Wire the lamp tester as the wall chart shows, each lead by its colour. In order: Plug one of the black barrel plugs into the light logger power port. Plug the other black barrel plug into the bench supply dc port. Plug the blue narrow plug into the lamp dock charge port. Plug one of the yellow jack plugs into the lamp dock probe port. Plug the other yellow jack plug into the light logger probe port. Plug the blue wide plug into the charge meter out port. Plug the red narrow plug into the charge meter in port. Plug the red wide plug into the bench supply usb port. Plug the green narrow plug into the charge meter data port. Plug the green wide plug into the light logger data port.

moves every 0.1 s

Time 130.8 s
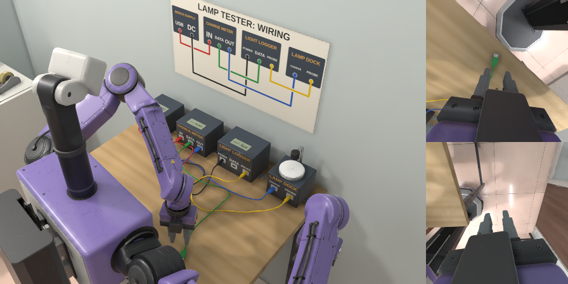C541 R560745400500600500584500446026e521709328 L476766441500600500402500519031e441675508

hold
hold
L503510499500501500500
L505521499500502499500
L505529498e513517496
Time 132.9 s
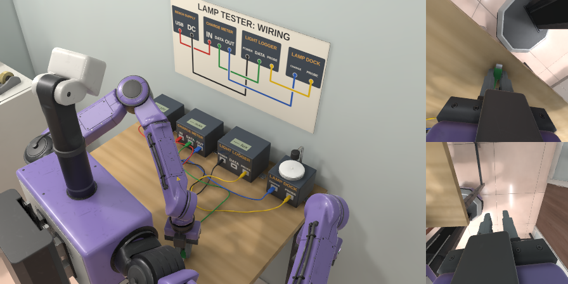C541 R560745400500600500584500446026e521709328 L479781440500600500402500521015e447684506

L500501500500500500492
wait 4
L500488500500497500500
L500473502500492500500e490485504
L503458508500480499500e482474506
L506455517500468500500e476469507
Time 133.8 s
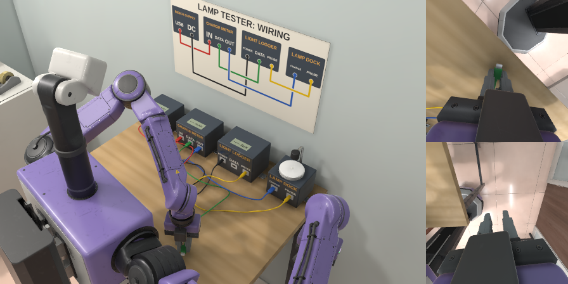C541 R560745400500600500584500446026e521709328 L479773441500600500401500511015e444679507

L512465531500457500500e474471508
L517479542500451501500e476478509
L520492548499448501500e480484508
L521497549500448500500e484487505
L520500547500448500500e488489502
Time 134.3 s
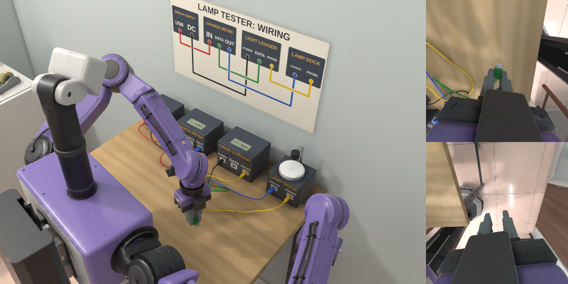C541 R560745400500600500584500446026e521709328 L487763459500600499421499439015e433669511

L519500546500449499500e490490500
L518500545500449499500e493491498
L518500545501449500500e496492496
L518500546501448500500e499494495
L519500547501448500500
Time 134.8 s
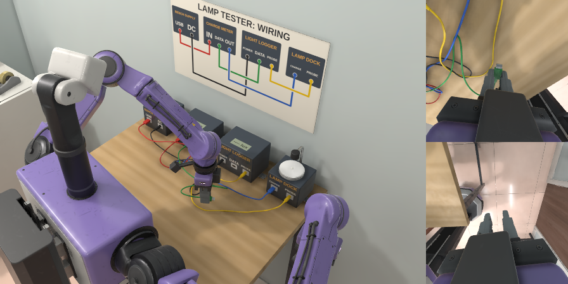C541 R560745400500600500584500446026e521709328 L496763480501600500492500400015e430665510

L520500549500449499500
L521500552500449499500
L523502555501451499500e509508498
L524505555501456500500
L522515547501469500500
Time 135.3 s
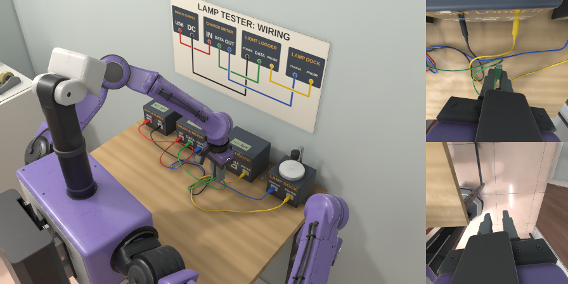C541 R560745400500600500584500446026e521709328 L507764504501600501566500425015e434667509

L519523536501484500500
L515523524
L512516516
L507508509500501499500
hold
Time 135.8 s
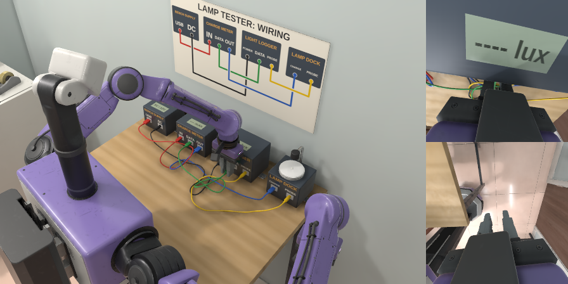C541 R560745400500600500584500446026e521709328 L514772515501600501576500435015e440677510

hold
hold
L501499502
L503499504
L504500505
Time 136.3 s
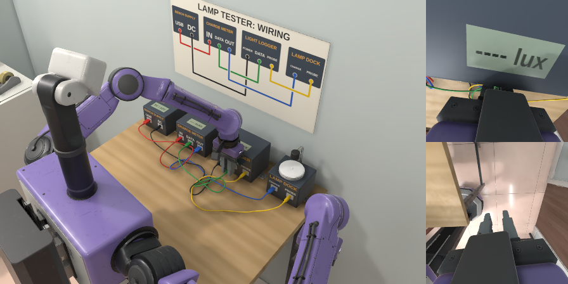C541 R560745400500600500584500446026e521709328 L515772516501600501576500435015e440677510

L505500506
L506500507
L507500509
L508500510
L509500511
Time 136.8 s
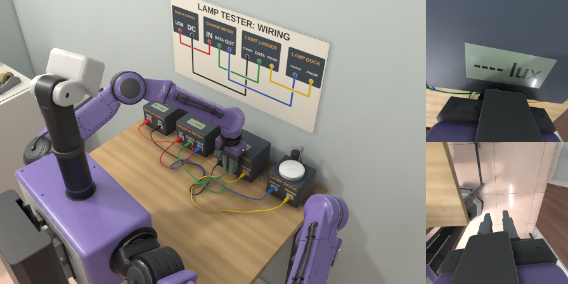C541 R560745400500600500584500446026e521709328 L517772518500600500576500435015e442681511

L508500510
hold
L506500507502500498500
hold
hold
L502500503
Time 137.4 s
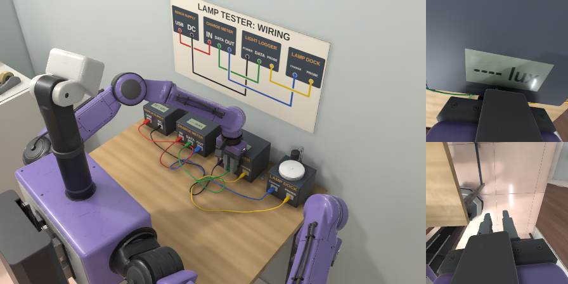C541 R560745400500600500584500446026e521709328 L517772519500600500576500435015e442682511

L499500499
L498500498
hold
hold
hold
L498499498500500500512
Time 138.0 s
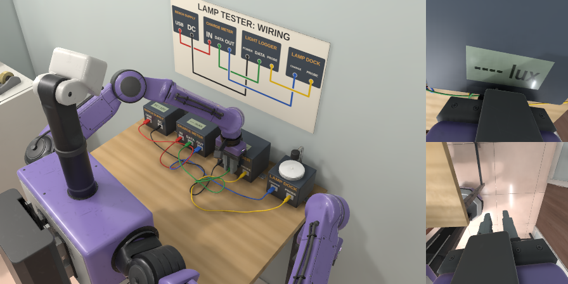C541 R561745400500600500584500446026e521709328 L517772519502600502576500435015e441679510

hold
hold
hold
L499493499
L497480496e492489501
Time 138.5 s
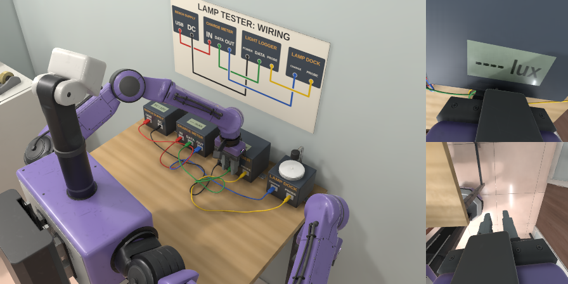C541 R560745400500600500584500446026e521709328 L517771518502600502576500435027e441678510

L491466489
L484459481499500501500
L477459472499500501540
L473465467499500501540
L473472467499500501540
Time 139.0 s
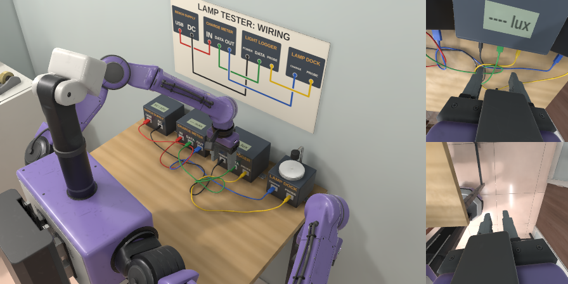C541 R560745400500600500584500446026e521709328 L509755509502600501576499435068e432664508

L476478471499500502526e479477492
L482485479
L490492489
hold
hold
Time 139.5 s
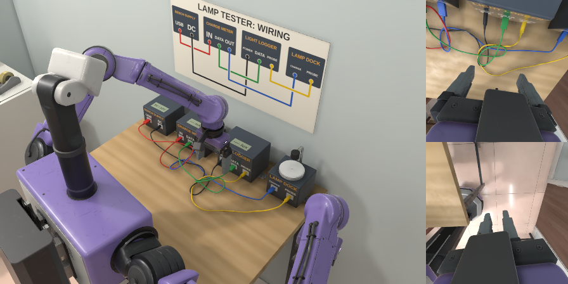C541 R560745400500600500584500446026e521709328 L501748501500600501576500435094e425658505

hold
hold
hold
hold
hold
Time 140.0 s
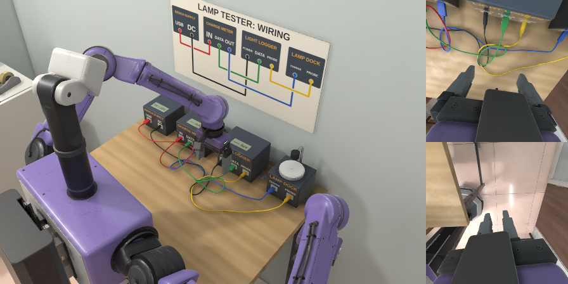C541 R560745400500600500584500446026e521709328 L501748501500600500576500435094e426658505

hold
hold
hold
hold
hold
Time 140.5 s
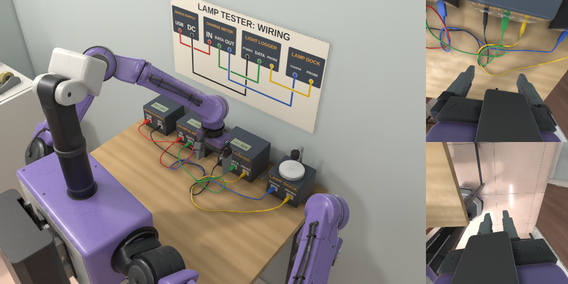C541 R560745400500600500584500446026e521709328 L502748501500600500576500435094e426658505

done
